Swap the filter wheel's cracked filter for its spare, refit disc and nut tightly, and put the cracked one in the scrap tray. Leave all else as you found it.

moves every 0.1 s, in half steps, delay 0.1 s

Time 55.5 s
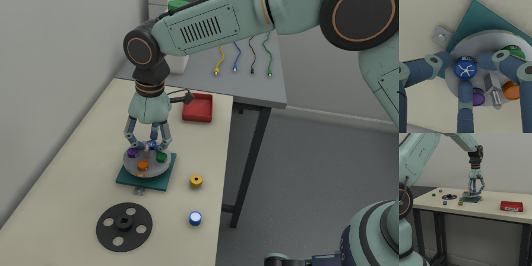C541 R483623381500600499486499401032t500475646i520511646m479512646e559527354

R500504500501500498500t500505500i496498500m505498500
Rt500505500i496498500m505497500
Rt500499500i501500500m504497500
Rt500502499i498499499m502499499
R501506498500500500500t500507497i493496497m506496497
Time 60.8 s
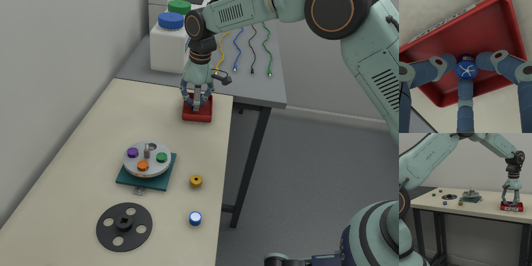C541 R510631437500600501414500450025t500479646i519510646m483510646e566534380

hold
Ri499500500
hold
R500494500
R501476498
R501458493497502500500t500498500i501501500m499500500
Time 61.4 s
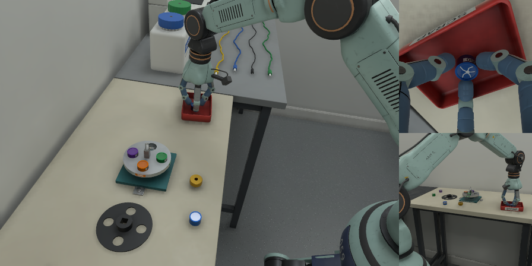C541 R510630437500600500414500450027t500479646i519510646m481511646e566534379

R500458469492510501500
R501470444486522501500t500498500m498501500
R502482427483528502500
R504488419480530502500
R505488414480530502500
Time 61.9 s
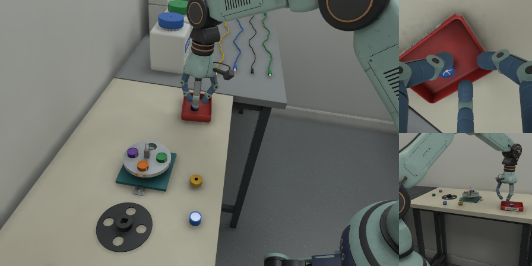C541 R511622426498600492408496462031t500476646i520511646m480512646e569527374

R504490416480530502500i500501500
R504490413480532502500
R505492409479532504500
R504494403479532504500
R504496403479530501500
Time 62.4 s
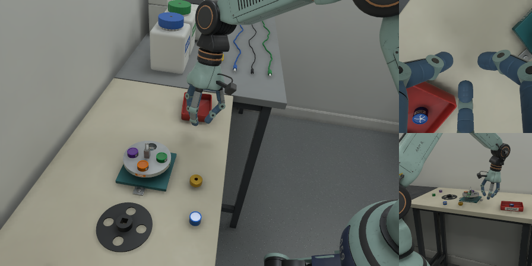C541 R512619401491597476401489493031t500476646i520512646m479512646e574518365

R505496409479530501500
R506498417479530504500
R505500424479530504500
R502500427480530502500
R504502426480530502500
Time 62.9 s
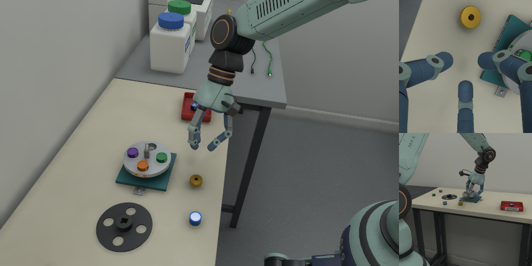C541 R514618376480590462403489524032t500476646i520512646m479512646e581511356

R505502421480532502500
R506502420480532502500
R504502419479530504500
R505504421480528502500
R504504426483526502500
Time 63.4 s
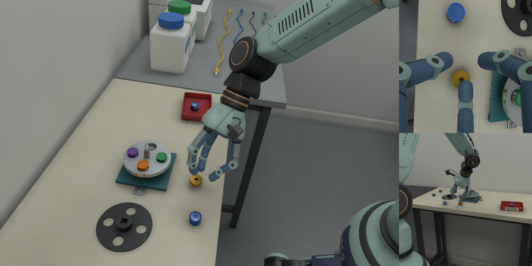C541 R514618355466582454415494553032t500476646i520512646m479512646e587507348

R505502440486522501500
R503500461490514502500
R502502481494508501500
hold
R500500500
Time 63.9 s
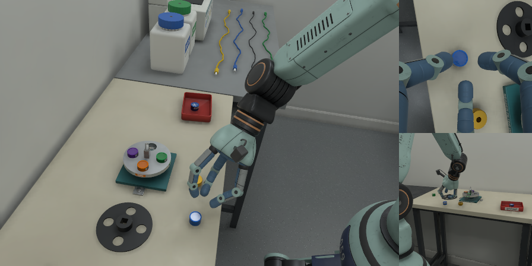C541 R515619341457577453426500567032t500476646i520512646m479512646e591504344

hold
R498500499t500495500i505503500m496502500
R497502497507500495500
R495504496512500489500
R494506492518500481500
R492506491523500478500
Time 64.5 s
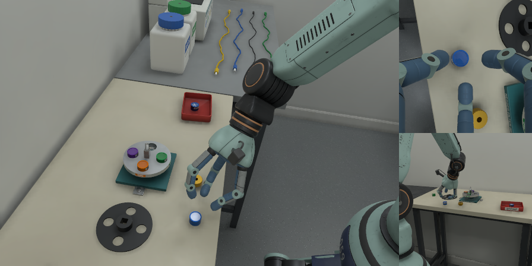C541 R515620341460581456426500567040t500472646i525514646m476514646e591504343

R490506490526500477500
R489508488527500476500
R489508488527500476500
R492508491527500476500
R494508492526500475500
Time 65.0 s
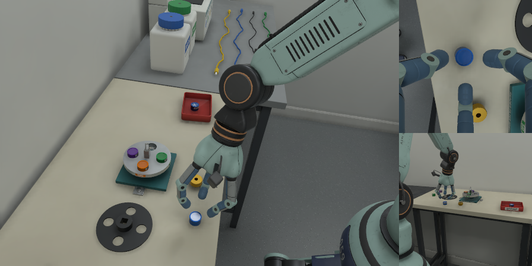C541 R513622339480595478425500567042t500471646i525515646m475514646e589505340

R491510492526500475500
R491518492522500482500
R494526492516502487500
R497532495508502494500
R498534499503500497500
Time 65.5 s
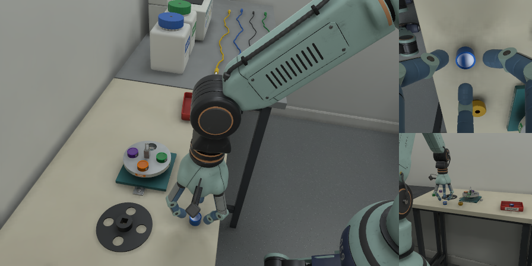C541 R512626337499600499426500567042t500471646i525515646m475514646e579509337

R500522500
hold
hold
hold
R500502503t500512500i491494500m510494500
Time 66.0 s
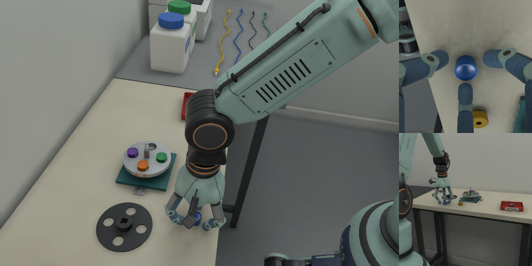C541 R512631337500600500426500567042t500471646i525515646m475514646e576511337

R501502506
Rt500511500i490494500m510494500
Ri496498500m505497500
Rt500502499i498499499m503499499
Rt500507497i492495496m509495495
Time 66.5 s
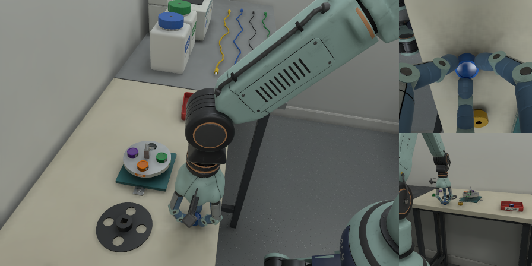C541 R512631338500600500426500567022t500483647i518510647m484509648e576511337

Rt500511494i485492492m515491491
Rt500513493i483491491m516490490
R500496500m515491491
R500490500i484491491
R500472500
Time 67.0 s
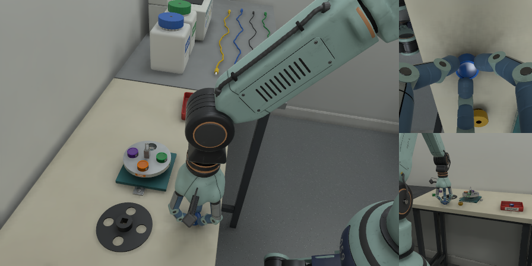C541 R512631338500600500426500567019t500484646i517509646m485509646e576511337

R500454500
R500436500
R500426500
R496422505500498500500
R490424515
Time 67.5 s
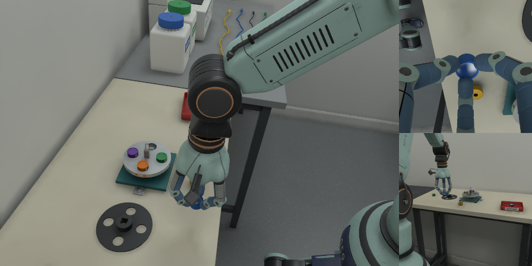C541 R511615338500600500425500567019t500484646i517509646m485509646e584507337

R479430535
R467446553500498500500
R457470568
R450488578501498498500
R449498582501496498500
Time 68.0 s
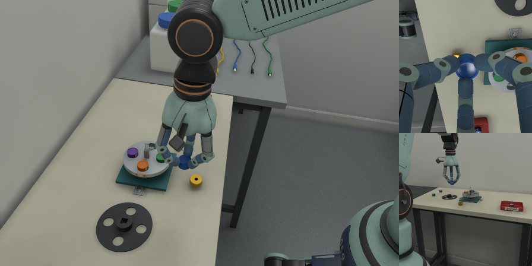C541 R503601351500600499424500565019t500484646i517509646m485509646e584507339

R449500582
R447502584502498501500
R449506582502498501500
R452522575502498501500
R461542564502496501500
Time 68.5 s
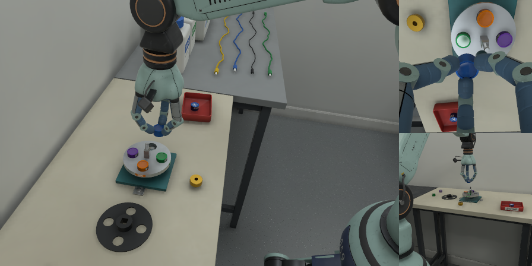C541 R488602373500600499423501563019t500484646i517509646m485509646e570516348

R473560543
R485570524
R494560508
R499542502
R501522498
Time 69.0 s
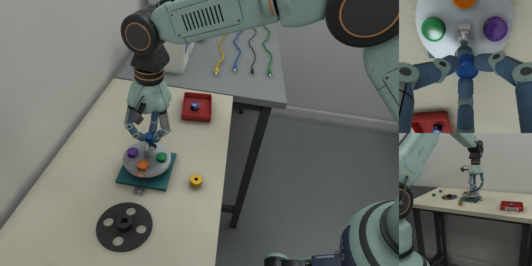C541 R483617381500600500422500562019t500484646i517509646m485509646e560526354

hold
hold
hold
Rt500511495m515490491
R502502501
R503504500
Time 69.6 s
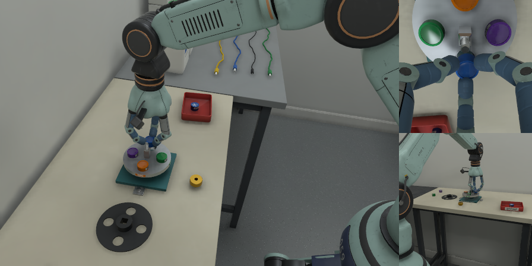C541 R483619381500600500422500562019t500484646i517509646m485509646e560526354

R503506500
R501510498
R500512500
R500512500
R500512500
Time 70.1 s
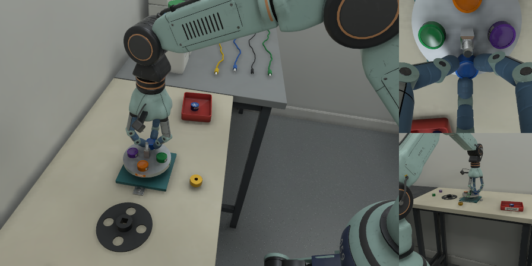C541 R484621381500600500422500562019t500484646i516509646m485508646e559526354

R500510500
R500506500
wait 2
Rt500506497i492496496m508495496
Rt500499500i499500500m501500500
R500500500t500498500i502501500m498501500
Rt500496500i503502500m497502500
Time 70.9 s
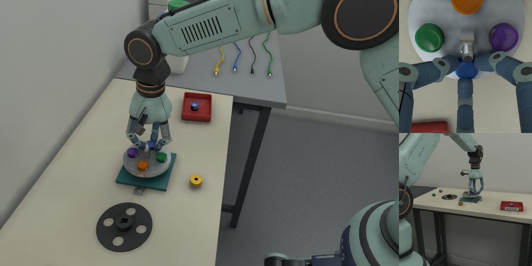C541 R484623381500600500422500562021t500482646i517510646m484509646e559527354

Rt500494500i505503500m495503500
Rt500494500
Ri501501500
Rt500497500
Ri499500500
Rt500499501
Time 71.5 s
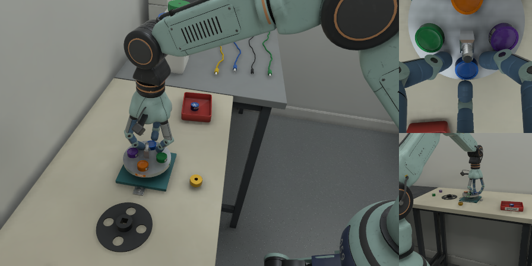C541 R484623381500600500422500562033t500475646i521512646m479512647e559527354

R500488500t500500501
R500468500t500501500
R501448496t500501500
R499430489
R496434479495500503500
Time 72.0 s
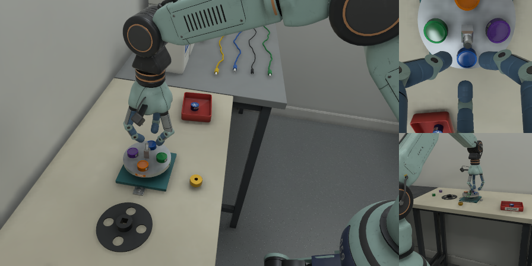C541 R484614380500600500422500562033t500475647i521512646m479512647e561525353

R497454466486500511500
R495476455478500518500
R494490447474500523500
R494498441471502523500
R494500438472502521500
